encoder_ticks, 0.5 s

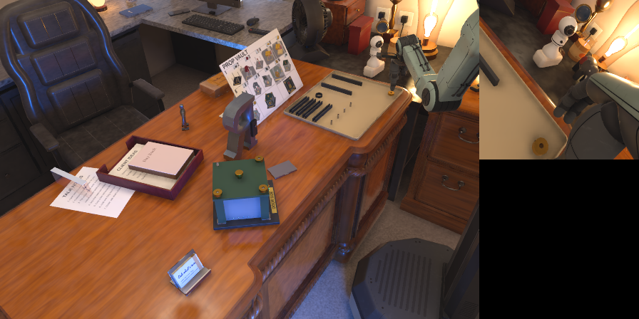R joints 66 17 83 -13 -64 22, 313 -576 74, 0 0 -100, 8 -100 0, 69, tips 20 12 149, 30 99 150, 8 101 150, -13 48 79. Torso joints 727. Base. Camera 243 1076 983, 36 -67 -65, -91 -41 -8
2797,2241,2987,1901,1315,2294,69,20,12,149,30,99,150,8,101,150,-13,48,79,727,0,0,2048

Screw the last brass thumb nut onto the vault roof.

2806,2240,2987,1928,1323,2247,53,20,19,149,30,89,150,9,91,150,-13,48,79,727,0,0,2048
